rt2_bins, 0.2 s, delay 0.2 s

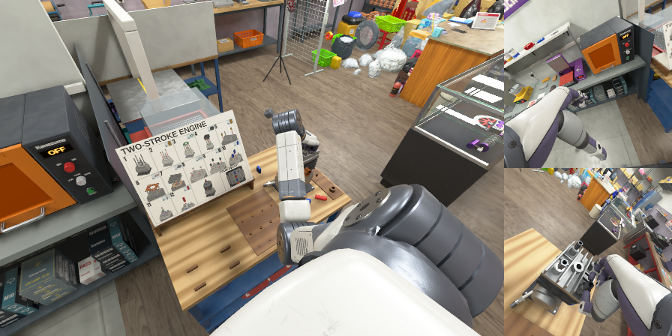R 419 -601 242, 0 0 -100, -12 -99 0, 12, tips 17 28 107, 17 66 108, 7 44 70, -10 41 61, -22 40 55. L 395 467 514, 0 -17 -98, -100 -1 0, 96, tips 15 12 123, 21 -106 124, 4 -106 125, -13 -107 122, -28 -104 102. Base. Head -44 47. Camera 107 -55 818, 49 -48 -73, -70 -72 0

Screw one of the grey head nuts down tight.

0 129 127 128 129 128 205 229 128 128 128 128 128 128 128 128 129 128 128 129 129 128 129 128 128 128 128 128 128 0 128 128 128 128 128 128 128 128 128 128 128 128 128 128 128 128 128 128 128 128
